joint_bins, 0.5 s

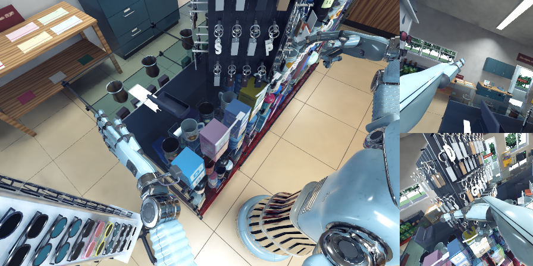R joints 21 79 54 139 -89 96 -69, 350 -261 1020, 41 78 -47, 86 -50 -9, 84, tips 76 60 112, 26 167 122, 7 154 127, -9 58 72, -17 60 104. L joints 72 93 -64 103 -131 6 -68, 631 253 965, 36 -82 -44, -92 -24 -31, 54, tips 58 -140 61, 29 -204 87, 5 -218 91, -19 -206 87, -44 -175 76. Torso joints 507. Camera 301 339 1428, 35 -34 -87, -76 -64 -5

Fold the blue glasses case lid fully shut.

128 128 128 129 128 128 128 197 128 128 128 128 128 128 128 128 128 128 128 128 128 126 125 182 87 33 79 118 54 53 128 128 128 128 128 128 128 128 128 128 128 128 128 128 128 128 129
